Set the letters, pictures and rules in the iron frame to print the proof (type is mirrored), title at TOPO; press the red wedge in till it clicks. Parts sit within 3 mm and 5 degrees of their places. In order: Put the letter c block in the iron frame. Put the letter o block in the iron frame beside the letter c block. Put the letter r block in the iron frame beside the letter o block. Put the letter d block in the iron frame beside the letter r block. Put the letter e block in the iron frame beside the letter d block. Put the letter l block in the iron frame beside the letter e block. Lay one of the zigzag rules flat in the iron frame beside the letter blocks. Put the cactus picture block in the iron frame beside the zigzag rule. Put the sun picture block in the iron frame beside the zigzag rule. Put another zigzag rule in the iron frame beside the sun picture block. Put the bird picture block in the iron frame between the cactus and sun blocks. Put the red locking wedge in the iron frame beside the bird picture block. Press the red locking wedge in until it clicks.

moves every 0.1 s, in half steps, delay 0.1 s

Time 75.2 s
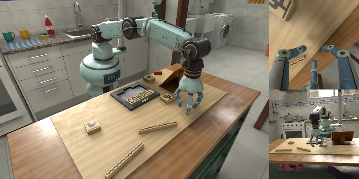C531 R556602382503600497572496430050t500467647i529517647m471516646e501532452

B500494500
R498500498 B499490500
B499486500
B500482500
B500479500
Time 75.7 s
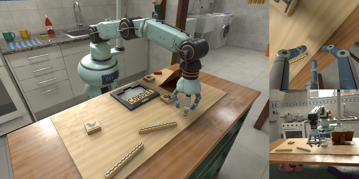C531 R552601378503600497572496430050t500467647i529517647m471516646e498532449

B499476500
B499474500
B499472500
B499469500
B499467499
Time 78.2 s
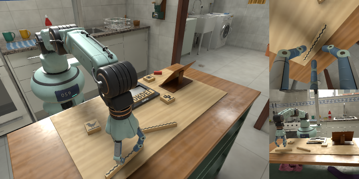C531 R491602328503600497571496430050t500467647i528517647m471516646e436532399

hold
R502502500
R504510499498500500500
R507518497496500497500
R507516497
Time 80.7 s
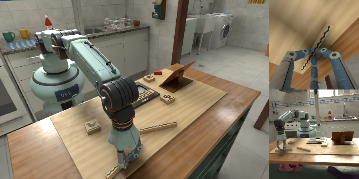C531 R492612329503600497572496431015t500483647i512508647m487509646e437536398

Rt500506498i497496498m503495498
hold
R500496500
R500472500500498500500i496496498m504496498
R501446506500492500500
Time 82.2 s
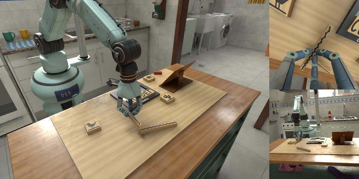C531 R494599375501600498580500560011t500484647i509508646m490508646e435494422

R506500601502400502500
R506500603502402502500
R507500605502402502500
R507500609502404502500i500495499
R506500611502408502500
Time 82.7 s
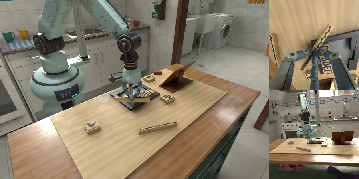C531 R496600403501600499499501600011t500484647i509508646m490508646e434485435

R507500609502416502500i498497498m502497498
R507508597502432500500
R506518578502448500500
R504524545500470500500
R502528521500488500500
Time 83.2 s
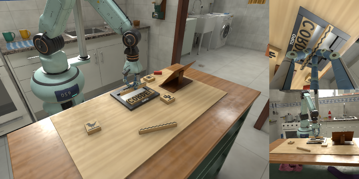C531 R497602429500600499438501578011t500484647i509508645m491508645e435481446

R501522508
R500514502502500500500
hold
R500502498
hold
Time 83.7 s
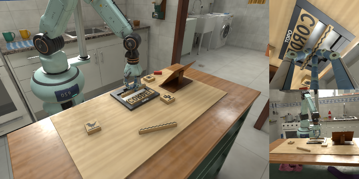C531 R497606431500600500436500577011t500484647i509508645m491508645e437483446

R500502500
hold
hold
hold
R499502504503500494500
R499504506504500491500
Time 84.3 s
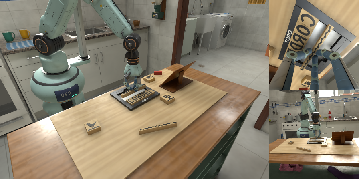C531 R497607431500600500436500577011t500484647i509508645m491508645e438483446

R499506504
R500506500
R498506498
R496504497
R498508500498500502500
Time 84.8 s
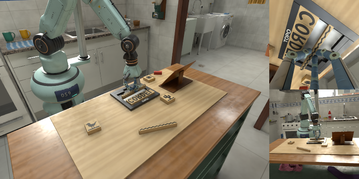C531 R497608431504600502436501577011t500484647i509508645m491508645e437483445

R500512500497500504500
R500512500497500506500
R500510502
R500506502498500502500
R500502500
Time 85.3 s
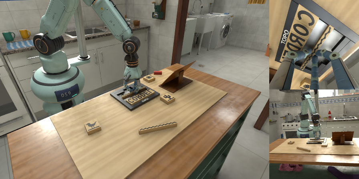C531 R497611431501600500436501577010t500484647i508508645m491508645e439484446

hold
hold
Rt500503499i500498500m501498500
Rt500499500i499500500m500500501
Rt500498500i502501500m498501500
Rt500496500i504502500m496502500
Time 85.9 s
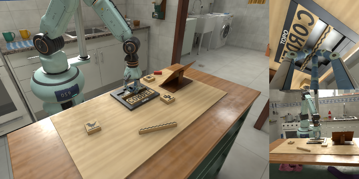C531 R497611431501600499436501577011t500483648i508508645m491508645e439484446

Rt500493499i509504500m491504500
Rt500494499i509503501m491503501
Rt500497499i507502501
Ri505500501
R500492500t500501500i503500501m498500501
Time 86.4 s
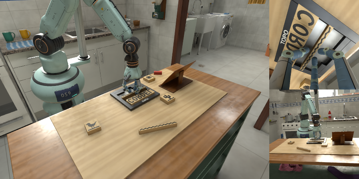C531 R497611431501600499436501577028t500476647i517512645m482512646e439484446

R500478500
R500476500
R500488500
hold
hold
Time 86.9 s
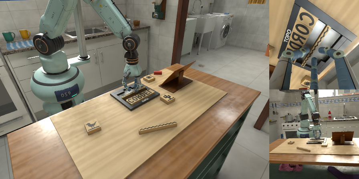C531 R497607431501600499436502577030t500477647i520512646m480512647e437483446

R505504493494500497500t500488500i511506500m489506500
R510506488487498492500t500476500i521512500m479512500
R505510497484498487500t500466500i530517500m470517500
R495512507482500485500t500472500i525515500m475514500
R493516507482500485500i524513500
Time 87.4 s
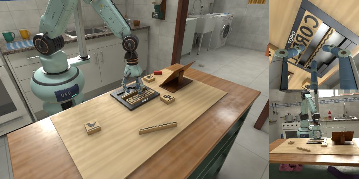C531 R499608430507599491435511576067t500456647i533519646m464521647e437482447

R500520500484500485500i516508499
R507512493490500490500i505502499
R512508488i499499500
R516502480
R518500477
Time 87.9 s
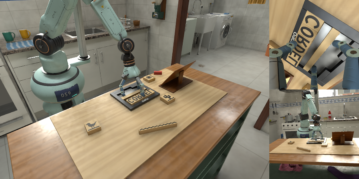C531 R499612429517597480437526574107t500439647i555532646m448530647e438482449

R518500477
R518500479
R513500484
R510500490m499498500
Ri499495501
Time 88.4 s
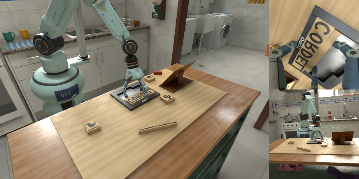C531 R503612424516597481437525574109t500439647i553535646m447534647e439484447

Rm500495500
Ri498493501m500494500
Ri498492501m501493500
Ri498491501m501492500
R502500498i498490502m501491501
R500500500
R500498498i498489501m500490501
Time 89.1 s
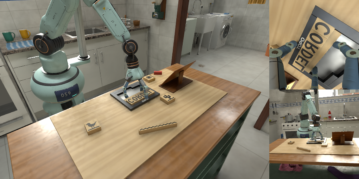C531 R503612424516597480437525574108t500439647i553534647m447534646e440484447

R502496498i499489501
R505494497i499489500m501491501
R505492497
R505492497
R505494497i499491500m501493500
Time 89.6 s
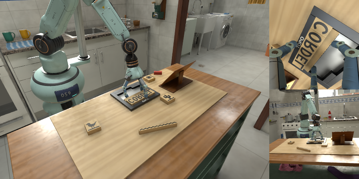C531 R503610424516597480437525574106t500439647i553530647m447529647e439483447

R505494497
R505494495m501495500
R505494495i498494500m501496500
R505496495i498495500m501497500
R505496495
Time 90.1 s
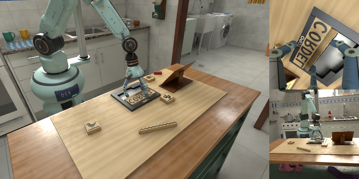C531 R503609424516597480437525574105t500439647i553528647m447528647e438483447

R505496493i498496500m501498500
R505496493i498497500m501499500
R507496493
R507498493i499498500m502499500
R505500493m502500500
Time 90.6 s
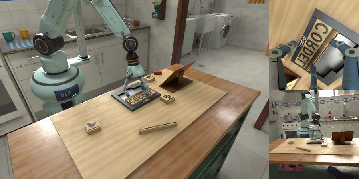C531 R504608422516597480437525574105t500439647i553528647m447528647e438483447

R505500495i498498500
R505500495i498498500
R503496496i498499500
R502494498m501499500
R500488502i500501500m500501500
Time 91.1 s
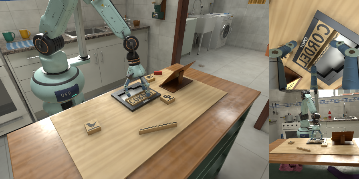C531 R505607421516597480437526574103t500439647i552528646m448529647e438483447

R497482506i501502500
R495486503i501503500m499502500
Ri501502500m499501500
R500500500
hold
hold
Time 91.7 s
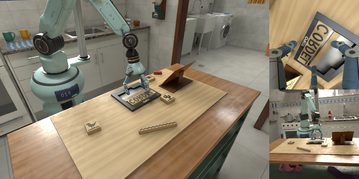C531 R505604422517597480437526574105t500439647i552530647m448530647e436481448

hold
R494508509
R487518518
R484526520500498500500
R489528514
R493526507
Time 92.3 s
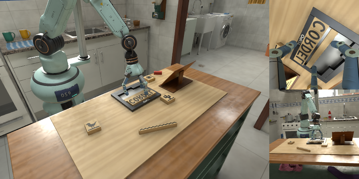C531 R503607425517597480437526573105t500439647i552530647m448530647e436481448

R498520502
R503512494
R508504489
R510500488
R512500488
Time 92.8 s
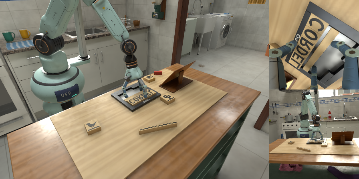C531 R503612425517597480437526573106t500439647i552530647m447530647e439483447

R510500490
R507500493
R503496496500500500500
R502494498
R502492498
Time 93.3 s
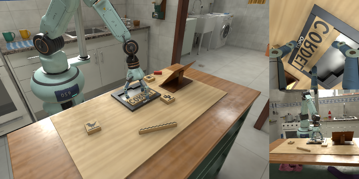C531 R504612423516597481437525573107t500439647i553532646m447532647e440484447

R502490498i501497501m500498500
R502490498
R502492498
R502494498i500496500m500497500
Ri499495500
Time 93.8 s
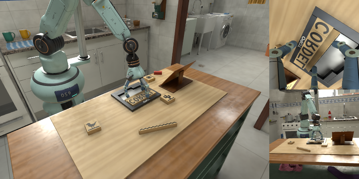C531 R505609423516597481437525573108t500439647i554533647m447532647e439483447

hold
Ri499495500m500497500
Ri499495500
Ri499494500
Rm500497500
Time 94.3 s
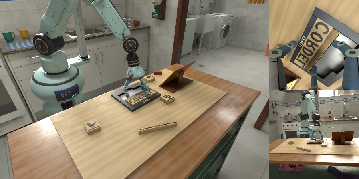C531 R505609423516597481437525573107t500439647i554532647m447531646e438483447

hold
Ri498494500
hold
R503500496
R503496494
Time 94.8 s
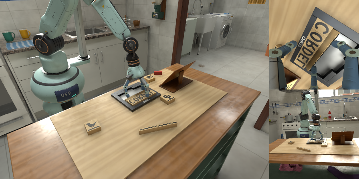C531 R505609423516597481437525573107t500439647i553531646m447530646e438483447

R505494495
R505494495
R505496495m501498501
R505496495m502499501
hold
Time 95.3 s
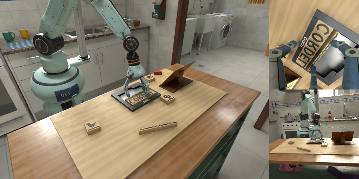C531 R505607422516597481437525573106t500439647i553529646m446529646e438483447

R502500498i499500500m501501500
Ri500503501
Rm501502500
Ri500504501
Ri500504500m500501500
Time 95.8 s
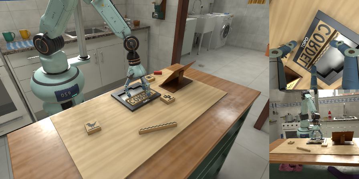C531 R506607421517597481437526573104t500439647i552528647m448529647e438483447

hold
hold
Ri501502500
Rm499500500
hold
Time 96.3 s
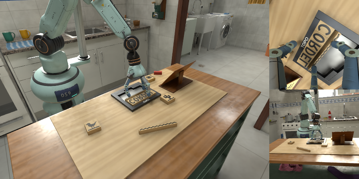C531 R506607421516597480437525573106t500439647i552531647m448530647e438483447

hold
Ri501499500
hold
R503500496i501499499m499500499
R505500495i501499499
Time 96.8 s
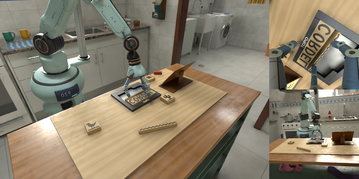C531 R506607421516597481437525573106t500439647i553532647m448530647e438483447

R505502495
R503502494i500499500
R503502496m500500501
R503500496
R502498498i499499501
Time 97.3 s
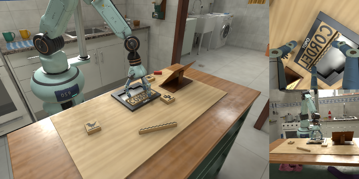C531 R507607420516597481437525573107t500439647i553531646m447531646e438483446

R502494498
R500488500
R500486500
R500490500
R500496500
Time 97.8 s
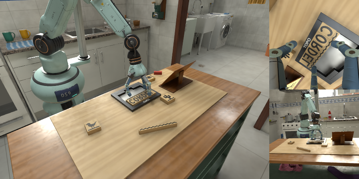C531 R507605420517597481437526573106t500439647i553530647m447531647e437482446

hold
hold
R518492499502500502500t500504500i496498500m503498500
R540486495506502503500t500505500m508495500
R569490490511504508500i496498500m503498500
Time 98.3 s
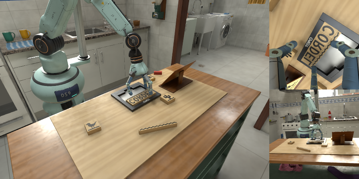C531 R510603420516597481437524574103t500440647i551529647m448530647e437483447

R590498486516506513500i496498500m503498500
R600502486518506513500t500502500i496498500m503499500
R598502487518506513500
R585500489514504511500t500503500
R571502491511504506500t500503500i499499500
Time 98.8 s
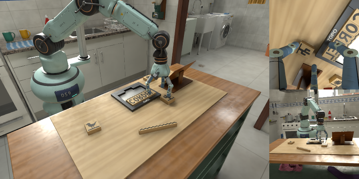C531 R534602417502600496439505579092t500445647i546527647m454527647e454502442

R548508492506502503500t500501500i496498500m503498500
R529512495t500503499i493496499m506496499
R515508497t500501500i498499500m502499500
R506504499i502501500m498501500
hold
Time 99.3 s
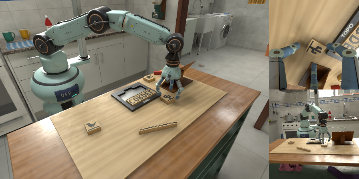C531 R543605416500600500440500580083t500448647i541524646m458524647e463521441

hold
hold
hold
R500510498t500505500i496497500m504498500
R500522498502500500500
R500530498m504497500
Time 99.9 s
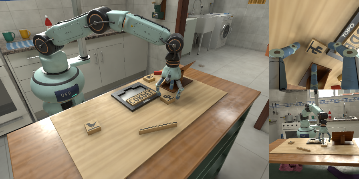C531 R543605416500600500440500580087t500448647i544526647m456526647e463521441

R500530498t500505500i496498500m504497500
R500520500t500505500i496498500m504497500
R500512500t500505500i496498500m504498500
Rt500505500i496498500m505498500
Rt500506500i496498500m505498500
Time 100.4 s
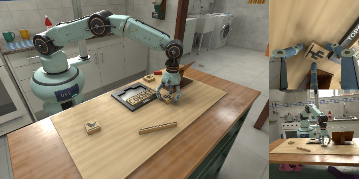C531 R543612416500600500440500580072t500456647i538522647m462522647e464525440

Rt500506500i496498500m505497500
Rt500506500i496498500m505497500
Rt500506500i499500500m500499500
Rt500506500i500501500
Rt500506500
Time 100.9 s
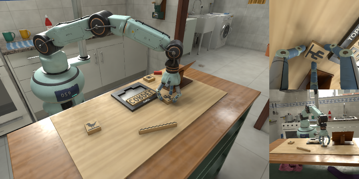C531 R543612416500600500440500580060t500465647i535520647m466519647e464525440

Rt500506500
Rt500506500
Rt500506500
Rt500502499i497498499m504499499
Rt500503498i493496499m508497498
